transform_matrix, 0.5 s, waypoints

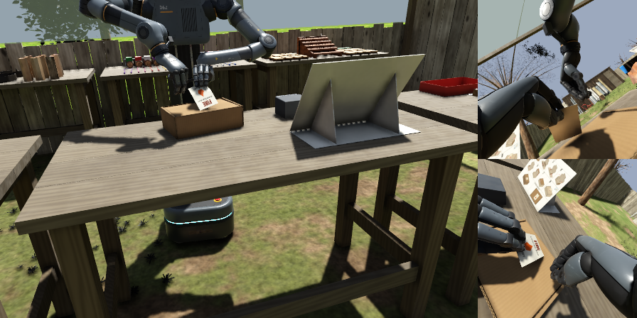R 632 -5 1017, -14 1 -99, 70 70 -9, 0, tips 16 40 123, 24 52 125, 6 50 124, -13 51 121. L 562 65 1015, 86 -8 -50, -50 5 -87, 0, tips 17 -41 122, 24 -53 124, 6 -53 125, -13 -50 120. Base. Camera 1875 62 1249, -91 10 -39, 13 99 -4
right matrix: -0.696 0.704 -0.143 0.632 0.710 0.704 0.012 -0.005 0.109 -0.093 -0.990 1.017; gripper: 0.000; thumb: 0.016 0.040 0.123; index: 0.024 0.052 0.125; middle: 0.006 0.050 0.124; ring: -0.013 0.051 0.121
left matrix: -0.092 -0.499 0.862 0.562 -0.996 0.046 -0.080 0.065 0.000 -0.865 -0.501 1.015; gripper: 0.000; thumb: 0.017 -0.041 0.122; index: 0.024 -0.053 0.124; middle: 0.006 -0.053 0.125; ring: -0.013 -0.050 0.120
base: 0.000 0.000 0.000

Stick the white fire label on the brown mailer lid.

right matrix: -0.696 0.703 -0.142 0.608 0.709 0.705 0.012 0.058 0.109 -0.093 -0.990 0.999; thumb: 0.017 0.044 0.122; index: 0.024 0.049 0.124; middle: 0.006 0.050 0.123
left matrix: -0.093 -0.499 0.862 0.538 -0.996 0.046 -0.081 0.055 0.001 -0.865 -0.501 0.973; thumb: 0.020 -0.054 0.117; index: 0.023 -0.043 0.120; middle: 0.006 -0.048 0.122
